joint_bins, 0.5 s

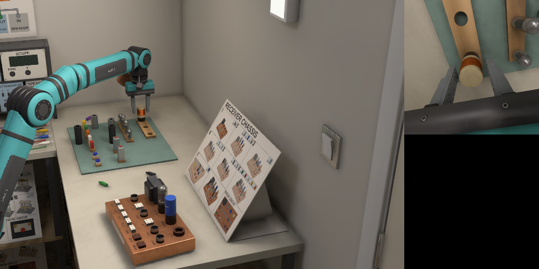R joints 28 31 61 0 87 -52, 860 -419 68, 0 0 -100, -42 91 0, 46. Base. Camera -1236 -869 948, 90 8 -42, 9 -100 0

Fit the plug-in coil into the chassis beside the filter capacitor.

128 129 124 128 132 128 0 128 128 128
